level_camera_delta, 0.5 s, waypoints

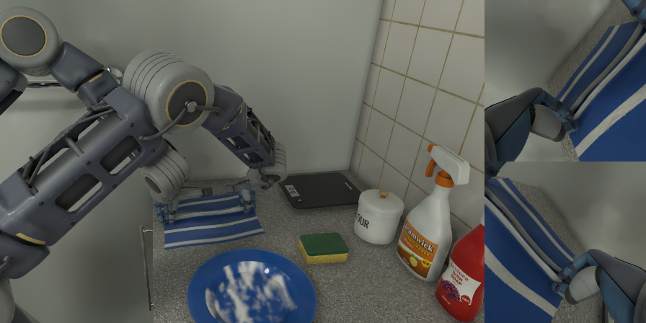R 30 526 774, -1 100 2, -29 -2 96, 0, tips 13 27 103, 17 37 104, 4 36 102, -11 38 103. L -153 526 716, 0 100 1, 30 1 -96, 0, tips 13 -27 103, 17 -37 104, 4 -37 103, -11 -38 102. Camera 537, 2 45 89, 100 -4 0

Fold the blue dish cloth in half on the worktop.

R499481501500500500500t505536481i497480487m501491496r500501499 L498481502500500500500t505463480i497521487m501510495r500499499
